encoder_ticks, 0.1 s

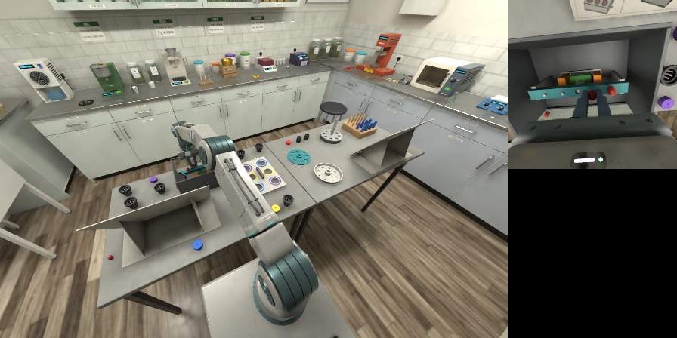R joints -6 65 14 45 -13 70 15, 749 129 977, 0 0 -100, -1 100 0, 15. Torso joints 609. Base. Camera -3 116 1623, 64 -30 -71, -42 -91 0
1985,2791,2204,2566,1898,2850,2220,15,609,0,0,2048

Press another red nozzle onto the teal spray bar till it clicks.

1984,2797,2203,2566,1897,2844,2221,7,609,0,0,2048
